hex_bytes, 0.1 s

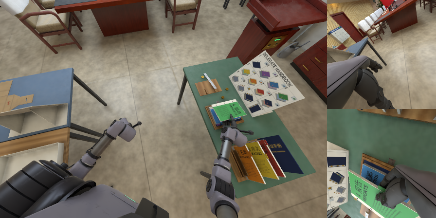R 497 794 269, 15 11 98, 19 97 -13, 0, tips 15 36 124, 21 53 125, 5 50 125, -11 48 121, -28 48 108. L -249 803 207, 4 100 5, 72 1 -69, 96, tips 15 12 123, 26 -105 124, 5 -106 125, -16 -106 122, -40 -102 103. Base. Camera 878, 0 92 39, 100 0 0

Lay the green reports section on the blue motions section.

80381B805800800800FFF800800800800800800800800800800800800800800800800800800800800800000800800800800800800800800800800800800800800800800800800
